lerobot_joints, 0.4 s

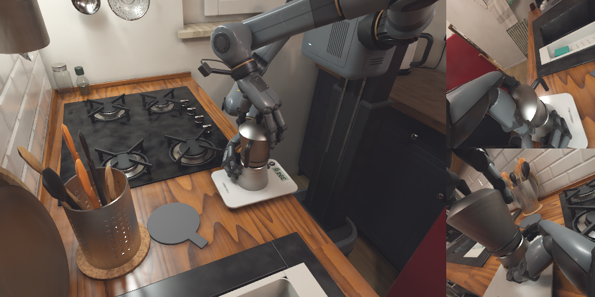R joints 35 11 -50 80 -152 21 -99, 520 256 45, -3 91 -41, 100 3 1, 71, tips 17 3 124, 27 88 125, 6 91 124, -14 43 56. L joints 110 63 -112 108 106 -101 172, 520 266 162, -1 -1 -100, 43 -90 0, 79, tips 16 0 124, 28 -97 125, 6 -94 125, -14 -42 57. Torso joints 715. Camera 827 773 536, -32 -75 -58, -92 38 2
{"right_j1.pos": 34.6, "right_j2.pos": 10.9, "right_j3.pos": -49.7, "right_j4.pos": 79.5, "right_j5.pos": -152.4, "right_j6.pos": 21.1, "right_j7.pos": -99.2, "right_grip.pos": 73, "right_thumb_x.pos": 16.8, "right_thumb_y.pos": 2.8, "right_thumb_z.pos": 123.8, "right_index_x.pos": 27.4, "right_index_y.pos": 88.3, "right_index_z.pos": 124.6, "right_middle_x.pos": 5.6, "right_middle_y.pos": 91.4, "right_middle_z.pos": 124.4, "right_ring_x.pos": -13.6, "right_ring_y.pos": 42.7, "right_ring_z.pos": 56.1, "left_j1.pos": 109.7, "left_j2.pos": 62.5, "left_j3.pos": -112.3, "left_j4.pos": 108.3, "left_j5.pos": 106.0, "left_j6.pos": -100.5, "left_j7.pos": 172.2, "left_grip.pos": 82, "left_thumb_x.pos": 16.2, "left_thumb_y.pos": 0.0, "left_thumb_z.pos": 123.9, "left_index_x.pos": 28.2, "left_index_y.pos": -97.2, "left_index_z.pos": 125.2, "left_middle_x.pos": 5.6, "left_middle_y.pos": -93.6, "left_middle_z.pos": 125.1, "left_ring_x.pos": -13.5, "left_ring_y.pos": -42.4, "left_ring_z.pos": 57.2, "t1.pos": 714.8}

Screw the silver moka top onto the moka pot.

{"right_j1.pos": 34.6, "right_j2.pos": 10.9, "right_j3.pos": -49.7, "right_j4.pos": 79.5, "right_j5.pos": -152.4, "right_j6.pos": 21.1, "right_j7.pos": -99.2, "right_grip.pos": 58, "right_thumb_x.pos": 19.0, "right_thumb_y.pos": 36.6, "right_thumb_z.pos": 120.4, "right_index_x.pos": 26.4, "right_index_y.pos": 72.4, "right_index_z.pos": 124.0, "right_middle_x.pos": 5.6, "right_middle_y.pos": 74.3, "right_middle_z.pos": 122.4, "right_ring_x.pos": -13.5, "right_ring_y.pos": 42.8, "right_ring_z.pos": 56.0, "left_j1.pos": 109.7, "left_j2.pos": 62.5, "left_j3.pos": -112.2, "left_j4.pos": 108.2, "left_j5.pos": 105.9, "left_j6.pos": -100.6, "left_j7.pos": 172.1, "left_grip.pos": 66, "left_thumb_x.pos": 18.2, "left_thumb_y.pos": -30.8, "left_thumb_z.pos": 122.9, "left_index_x.pos": 27.2, "left_index_y.pos": -82.1, "left_index_z.pos": 127.2, "left_middle_x.pos": 5.6, "left_middle_y.pos": -77.1, "left_middle_z.pos": 123.6, "left_ring_x.pos": -13.4, "left_ring_y.pos": -42.6, "left_ring_z.pos": 57.8, "t1.pos": 714.7}
